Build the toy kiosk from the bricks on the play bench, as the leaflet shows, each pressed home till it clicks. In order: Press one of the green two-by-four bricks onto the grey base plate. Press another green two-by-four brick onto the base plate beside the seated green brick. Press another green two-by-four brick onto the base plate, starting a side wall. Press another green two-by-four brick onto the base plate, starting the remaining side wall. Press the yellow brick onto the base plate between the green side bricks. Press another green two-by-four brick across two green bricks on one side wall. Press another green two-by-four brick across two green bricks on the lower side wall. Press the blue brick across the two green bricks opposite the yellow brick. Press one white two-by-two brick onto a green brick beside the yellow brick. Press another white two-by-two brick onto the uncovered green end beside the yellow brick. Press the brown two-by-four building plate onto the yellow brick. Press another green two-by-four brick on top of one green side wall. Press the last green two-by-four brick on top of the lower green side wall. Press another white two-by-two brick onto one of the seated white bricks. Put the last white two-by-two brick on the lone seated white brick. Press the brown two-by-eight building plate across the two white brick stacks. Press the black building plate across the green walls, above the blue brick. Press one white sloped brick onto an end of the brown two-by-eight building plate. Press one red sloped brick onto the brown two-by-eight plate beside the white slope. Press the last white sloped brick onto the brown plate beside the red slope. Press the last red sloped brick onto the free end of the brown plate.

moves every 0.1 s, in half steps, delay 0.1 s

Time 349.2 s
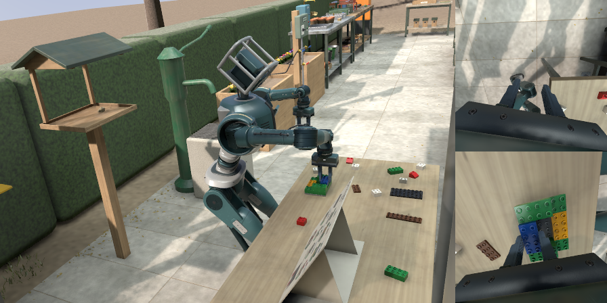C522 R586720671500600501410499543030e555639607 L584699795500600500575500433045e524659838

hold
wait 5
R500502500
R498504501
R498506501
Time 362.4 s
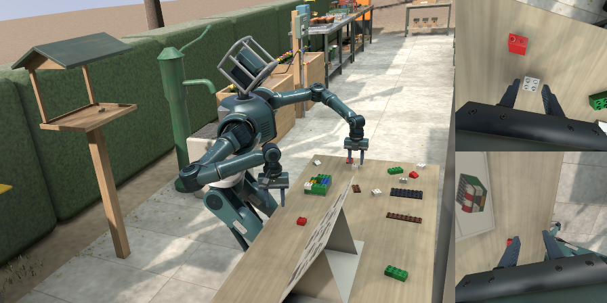C522 R522699592500600500401500515045e449661590 L635724718500600500590500457045e601645781

L500514500500500500460
L500506500500500500460
L500502500500500500460
L500500500500500500465
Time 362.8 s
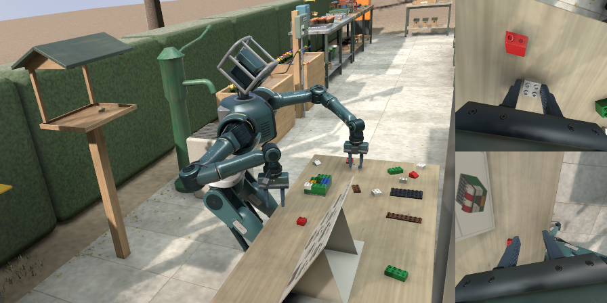C522 R522699592500600500401500515045e449661590 L635727718500600500590500457039e601647780

hold
hold
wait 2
L500474500
L495450496500496500500
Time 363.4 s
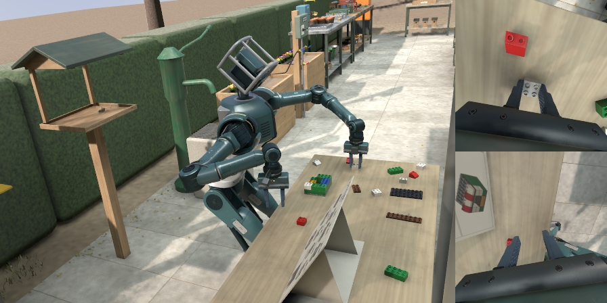C522 R522699592500600500401500515045e449661590 L635728718500600500590500457031e601647780

L469440483502474499500
L437444466502450499500
L411462453500430500500e499462491
L394482447500418500500e503472476
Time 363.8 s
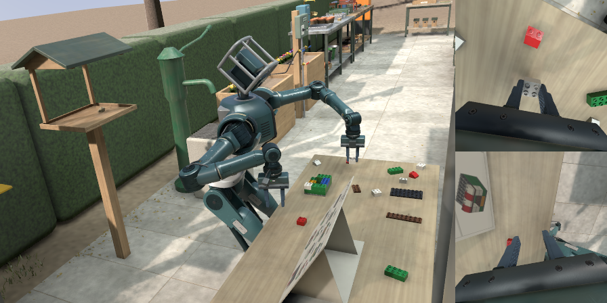C522 R522699592500600500401500515045e449661590 L628716714500600500597500475031e601640782

L388492445500412500500e505478462
L388492442500410500500e507484454
Re499492498 L388490442500410500500e509488443
L388492442500412500500e506484435
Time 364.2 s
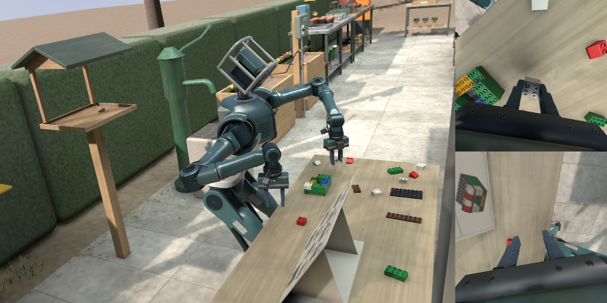C522 R522699592500600500401500515045e449661590 L604713703501600500593499537031e602635774

L397494448500416500500
L411500453500426500500
L438510468498448501500
L465518481498470501500
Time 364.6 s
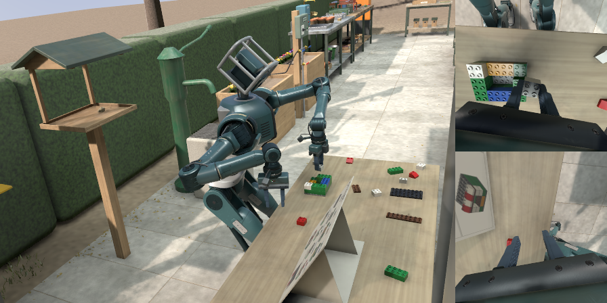C522 R522699592500600500401500515045e449660589 L582712691501600501555499583031e602632759

L485514493
L496506498500496500500
hold
hold
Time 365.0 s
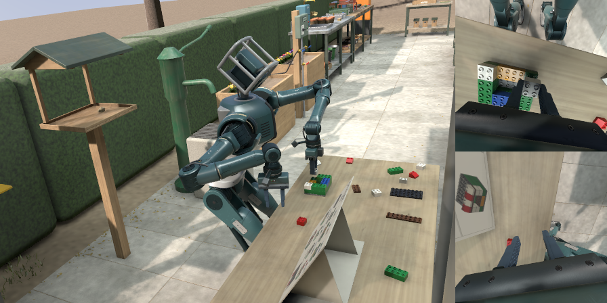C522 R522699592500600500401500515045e449660589 L577715689500600500544500590031e602634755

hold
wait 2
L499514498
L497526500499502498500
L497524500
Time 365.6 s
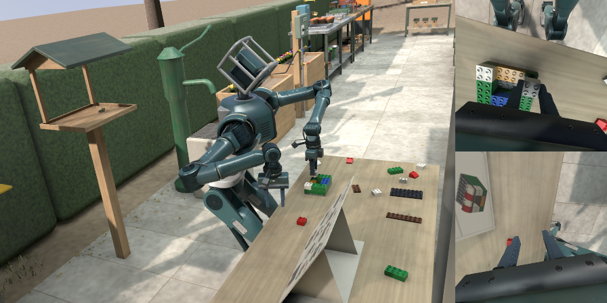C522 R522699592500600500401500515045e449660590 L577717689500600500544500590031e602634755

L502514499
L502506499
hold
hold
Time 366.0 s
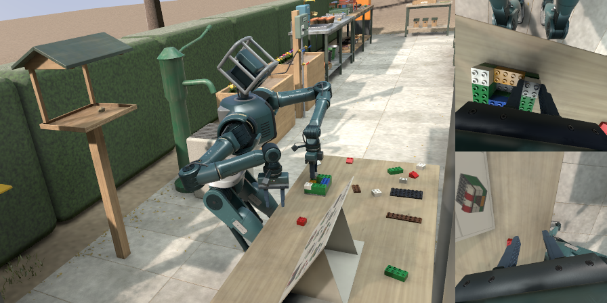C522 R522699592500600500401500515045e449660590 L577719689501600500544500590031e602636754

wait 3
L502502499
L502504499
L502506499
L500506500
L500512500
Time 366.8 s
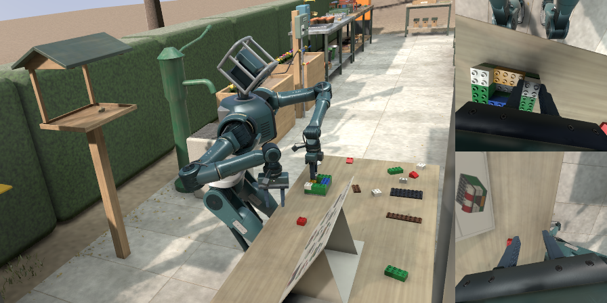C522 R522699592500600500401500515045e449660590 L577720689501600500544500590031e602637753

L500516500
L500520500
L500522500
L500522500
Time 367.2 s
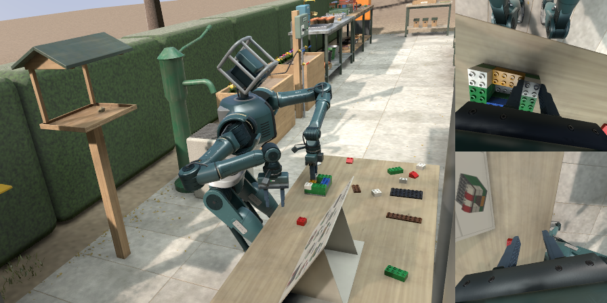C522 R522699592500600500401500515045e449660590 L577721689501600499544500590031e603638753

hold
hold
L500512500
L498502501500498500512
hold
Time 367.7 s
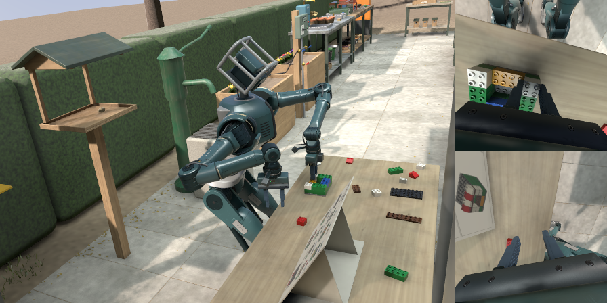C522 R522700592500600500401500515045e448660590 L577721689501600499544500590031e603638753

L500500500
hold
L502494499
L502476499
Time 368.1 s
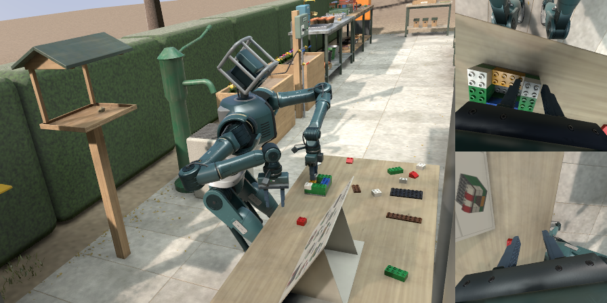C522 R522699592500600500401500515045e449660589 L577722689501600499544500590043e603638753

L507456495500506500500
L535454480500530500500
L568466464501556502503
L590486454501574502500
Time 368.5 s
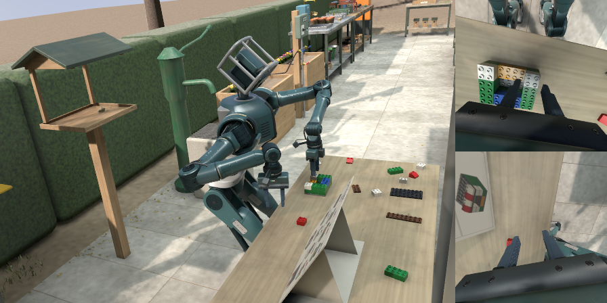C522 R522699592500600500401500515045e449660589 L580714687501600499552500586043e602634754

L600504447501584502500
L603512445500588500500
L603514445500586500500
L595514448500580500500
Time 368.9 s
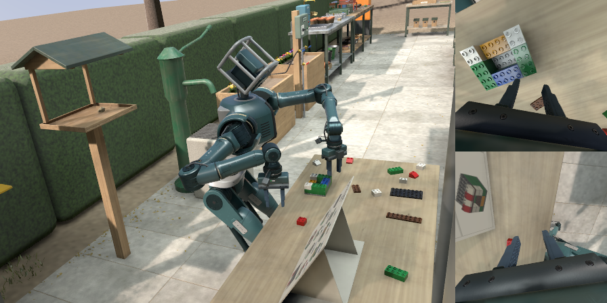C522 R522699592500600500401500515045e449660590 L601713676500600500591500542046e602639748

L584518456500570500500
L559522469499550498500
L533524481499530498500
L514518492499514498500
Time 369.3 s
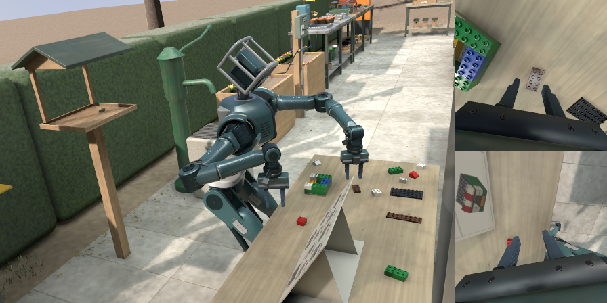C522 R522699592500600500401500515045e449660590 L618717666499600501600501494046e600646737

hold
hold
hold
hold
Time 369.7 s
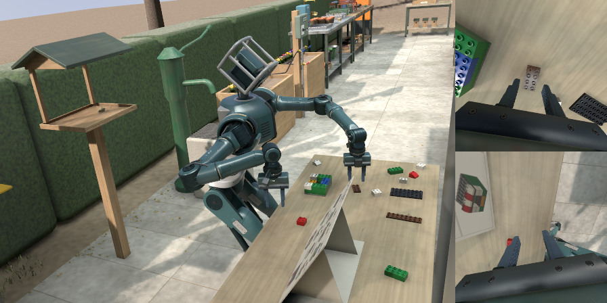C522 R522699592500600500401500515045e449660590 L620719665500600500599500487046e599648736

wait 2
L500520500
L500540500
L500544500
L502534499
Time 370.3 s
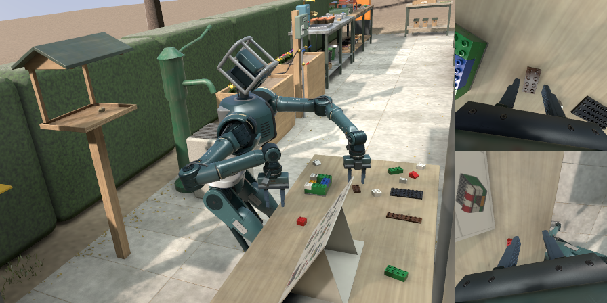C522 R522699592500600500401500515045e449660590 L620723665500600500599500488046e599650735

L500524500
L499516498
L500508500
L500504500500498500460
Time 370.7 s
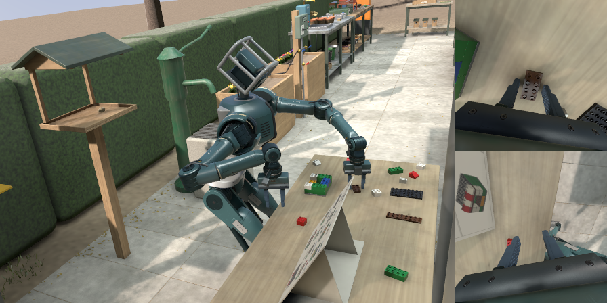C522 R522699592500600500401500515045e449660590 L620729665500600500599500488046e598654734

L500502500500498500460
L500500500500500500460
L500500500500500500465
hold
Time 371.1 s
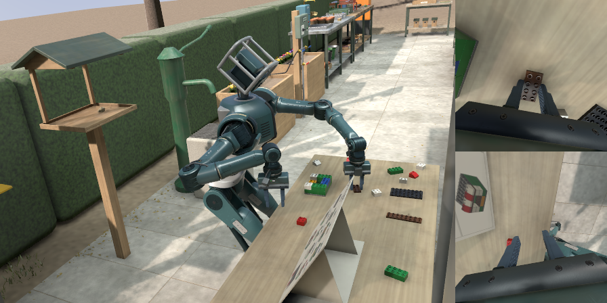C522 R522699592500600500401500515045e449660590 L620729665500600500599500488032e598654734

hold
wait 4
L500476500
L494452502500502500500
L467438509500508500500e512452524
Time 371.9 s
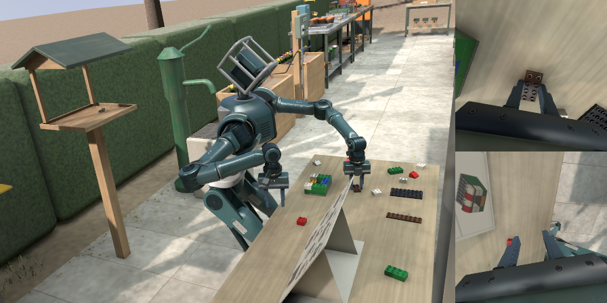C522 R522699592500600500401500515045e449660590 L620728665500600500599500488031e598653734

L435442516500514500500
L407458524500518500500
L386478529501522502500
L378488532501524502500
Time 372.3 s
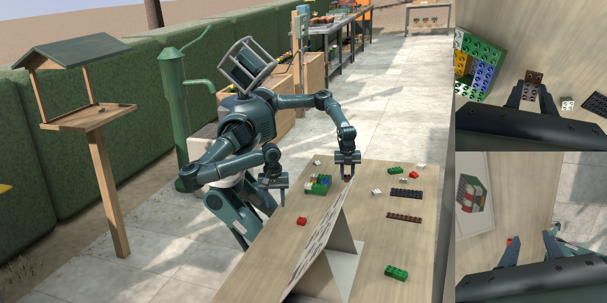C522 R522699592500600500401500515045e449660590 L607716668501600499598499479031e601643741

L378490532501526502500
L387494531501524502500
L401500526501520502500
L429510518500514503500e498494494
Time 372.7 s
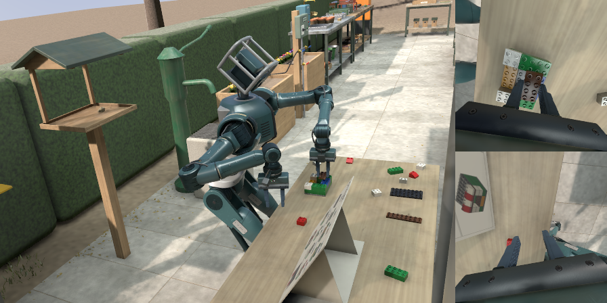C522 R522699592500600500401500515045e448660590 L582714675501600500592499462031e601639745

L460516509498508501500
L483514504
hold
hold
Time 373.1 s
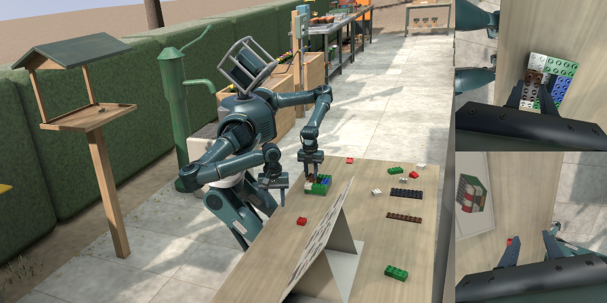C522 R522699592500600500401500515045e449660590 L572716678500600499589500455031e601638744

hold
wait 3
L502504499
L502508496
L502510496
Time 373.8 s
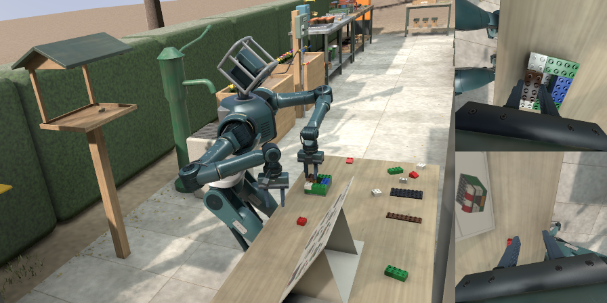C522 R522699592500600500401500515045e449660590 L572717678500600500590500455031e601639744

L502508499
L500508500
L498508501
L500506500
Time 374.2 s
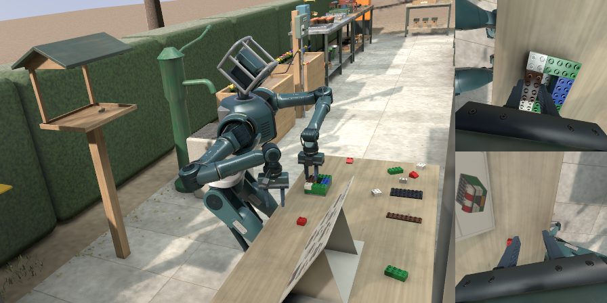C522 R522699592500600500401500515045e449660590 L572718678500600499590500455031e601640743

hold
hold
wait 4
L498504501
L498508501
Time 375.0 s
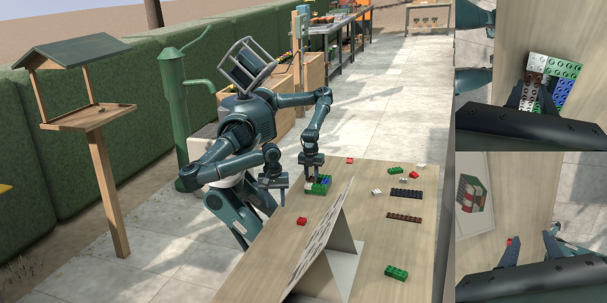C522 R522699592500600500401500515045e449660590 L572719678500600499590500455031e601640743

L500510500
L502510499
hold
L500502500
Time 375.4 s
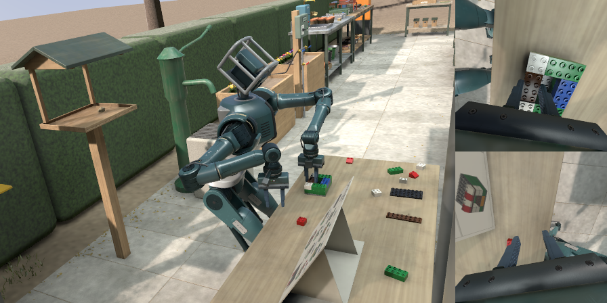C522 R522699592500600500401500515045e449660590 L572721678500600500590500455031e601642743

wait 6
L500502500
L500506500
L500508500
L500512500
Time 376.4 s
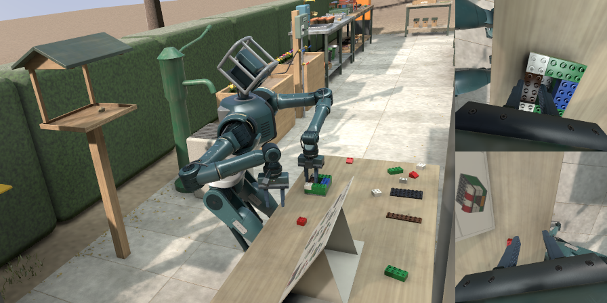C522 R522699592500600500401500515045e449660590 L572722678500600499589500455031e601642743

L500520500
L500524500
L500528500
hold
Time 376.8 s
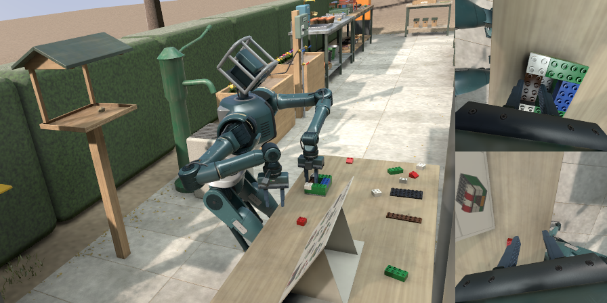C522 R522699592500600500401500515045e448660590 L572723678500600499590499456031e601643742

hold
hold
L500512500
L500502500500500500511
L500500500
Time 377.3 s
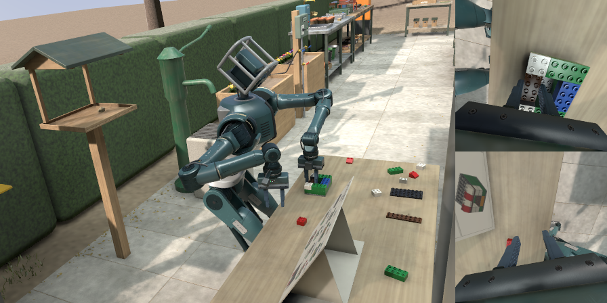C522 R522700592500600500401500515045e448660590 L572723678500600499590499456032e601643742

hold
hold
L500496500500500500503
L500476500
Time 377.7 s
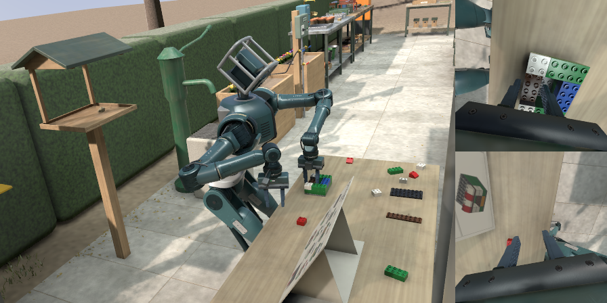C522 R522699592500600500401500515045e449660589 L572723678500600499590499456045e601643742

L503450505
L515430528500502500500
L527424556501506502500
L540432584501508502500
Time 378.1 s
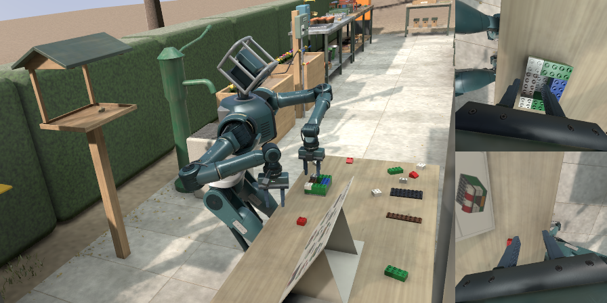C522 R522699592500600500401500515045e449660590 L574712682500600499589499455045e602637747

L550448602500508500500
L554454611500510500500
L554456611501510502500e474480633
L554456611501510502500e462484630
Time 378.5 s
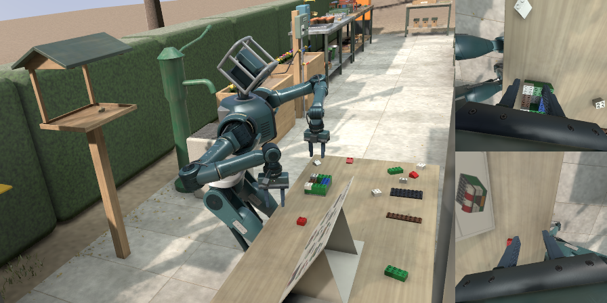C522 R522699592500600500401500515045e448660590 L585700704500600499586499449045e601631773

L554454611501510502500
L555454613502510499500
L555456613502510499500
L555456613503510500500
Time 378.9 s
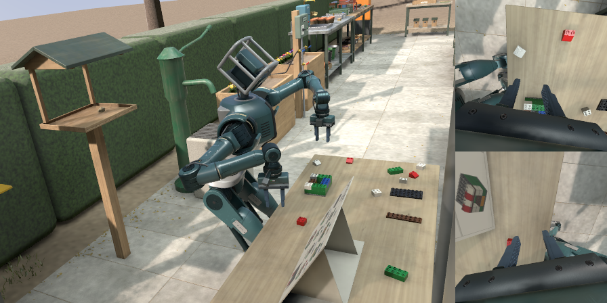C522 R522699592500600500401500515045e448660590 L597690728500600499582499442045e591630800

L555456613503510500500
L555456613501510502500e438512565
L558454613500510500500e444508552
L558454613502510499500
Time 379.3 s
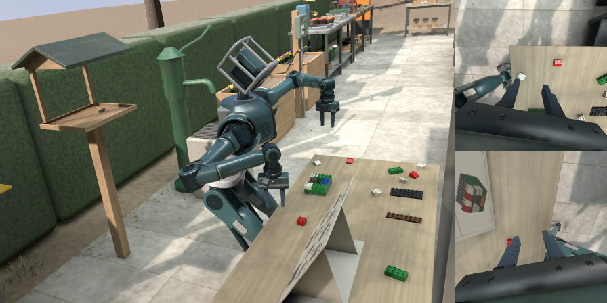C522 R522699592500600500401500515045e448660590 L609680752500600499577499436045e577633818

L555456613503510500500
L556456615503510500500
L558454613502510499500
L558454613502510499500
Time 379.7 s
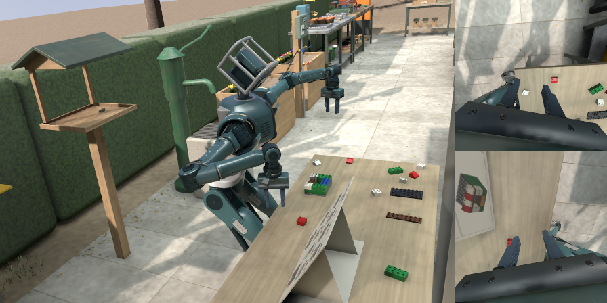C522 R522699592500600500401500515045e448660590 L620670776500600499572499431045e568636826

L558454613503510500500
L558456613503510500500
L557456612502510499500e517476486
L552458602502508499500e522468479
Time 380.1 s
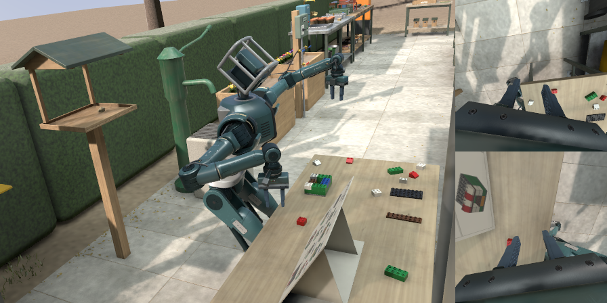C522 R522699592500600500401500515045e448660590 L633660800500600499566499425045e568635826

L544462591502508499500
L535472571
L525480549503504500500
L514490524
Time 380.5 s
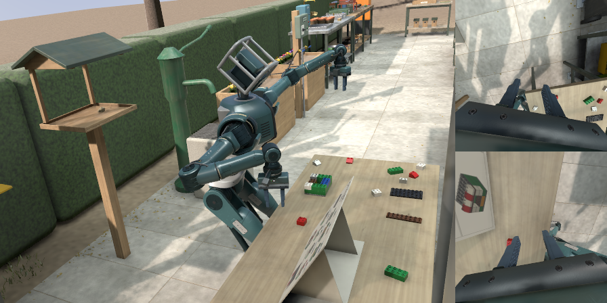C522 R522699592500600500401500515045e449660590 L641653818500600499563499422045e572630822

hold
hold
L501500502
hold
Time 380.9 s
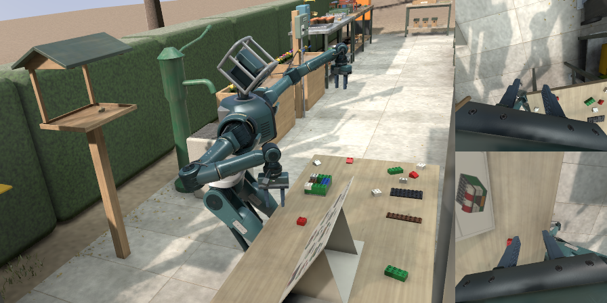C522 R522699592500600500401500515045e449660590 L642652820500600500562500421045e574628820

hold
B501499495
B502496486
B502493476
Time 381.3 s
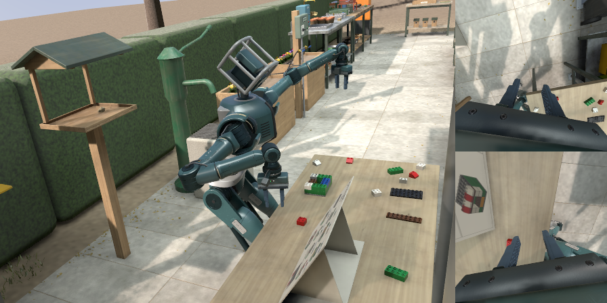C522 R521699591500600500401500516045e448660590 L643652818500600500561500421045e575628819

B503490467
B505488458
B506485449
B506483441
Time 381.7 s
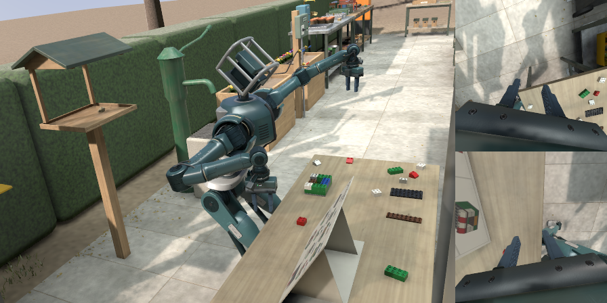C522 R508699585500600500404500527045e437660591 L654652797500600500552500415045e585628807

B506481435
B507479430
B507478425
B507477422
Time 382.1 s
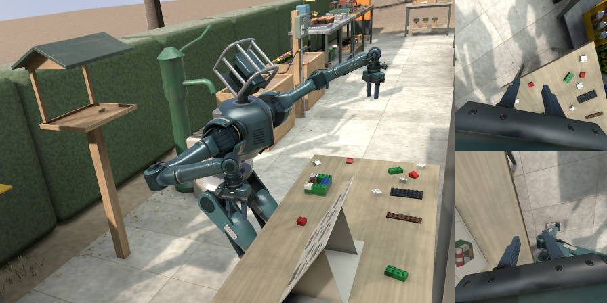C522 R482699576500600500411500546045e415660596 L668652754499600500534500406045e602628780

B508477420
B508477419
B508477420
B507477422
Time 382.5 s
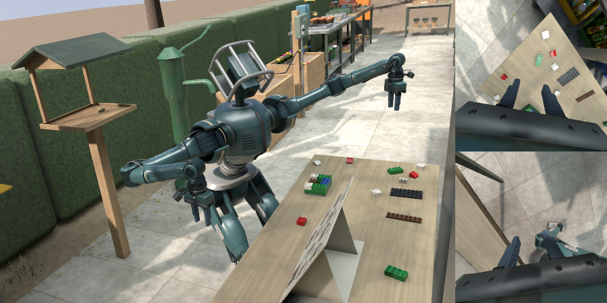C522 R450699573500600500425500566045e390660608 L674652701499600500510500401045e615628742

L498498501499500498500 B507477425
B507479429
L500500500 B507481434
B506483440
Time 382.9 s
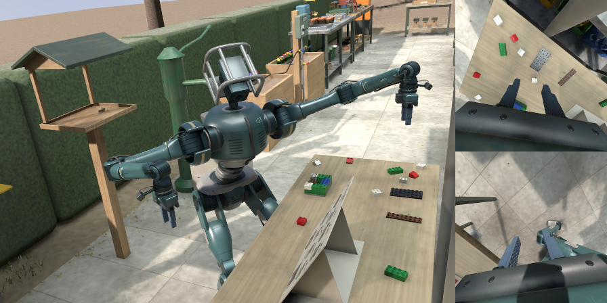C522 R420700577500600500441500581045e369660625 L667651652500600500488500401045e619628705

B505485448
B504487456
B504490465
B503493474
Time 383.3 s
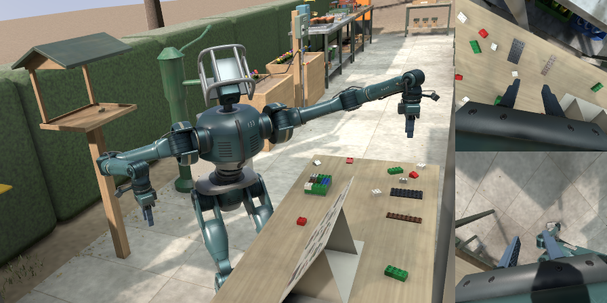C522 R401699583500600500454500589045e357660640 L656652620500600500473500404045e616628678

B502495484
B501498492
B503499491
B507499479
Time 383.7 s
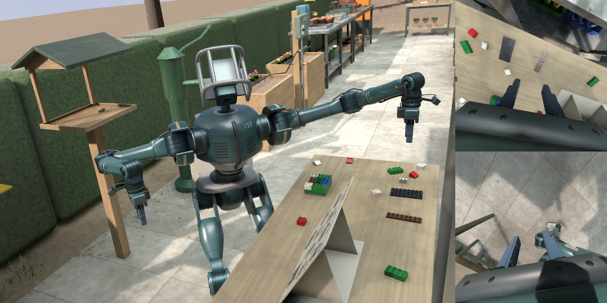C522 R395699586500600500458500591045e353660646 L652652611500600500469500405045e614628669

B512497462
B516495447
B519494437
B520494432
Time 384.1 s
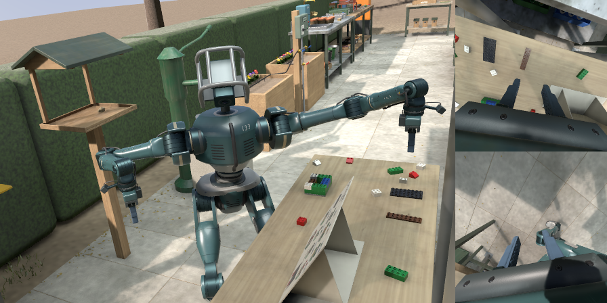C522 R385699592500600500470500595045e351660654 L643652585500600500457500410045e614628650

B521494431
B520494434
B518494440
B514495450
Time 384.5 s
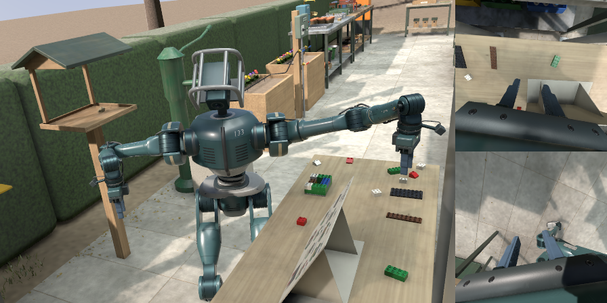C522 R371699603500600500490500599045e350660672 L622652544500600500440500420045e606628614

B510497464
B506499480
hold
hold
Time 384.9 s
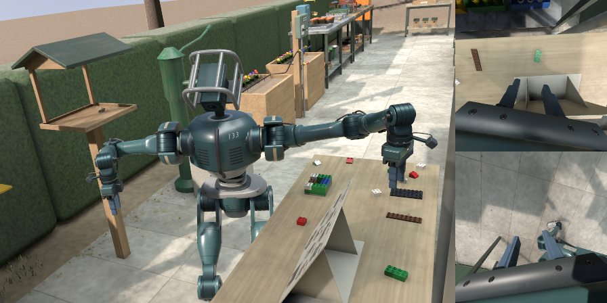C522 R365699610500600500499500600045e351660682 L609652527500600500432500426045e598628595

hold
hold
hold
L495498482500504500500
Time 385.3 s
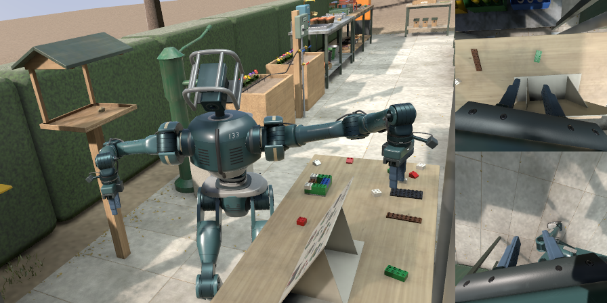C522 R365699610500600500499500600045e351660682 L609652528500600500433500426045e599628596

L489496464500506500500
L488508459500506500500
L491520470500504500500
L497518485
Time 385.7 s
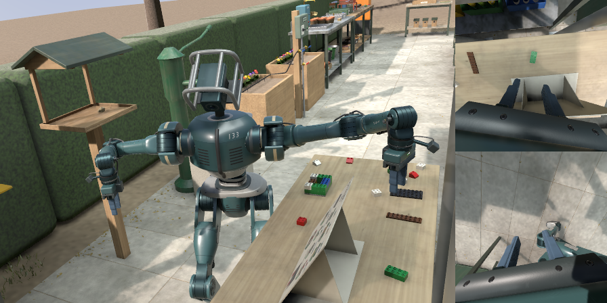C522 R365700610500600500499500600045e351660682 L607653521500600500430500429045e595627590

hold
L499500498
hold
hold
Le500490503
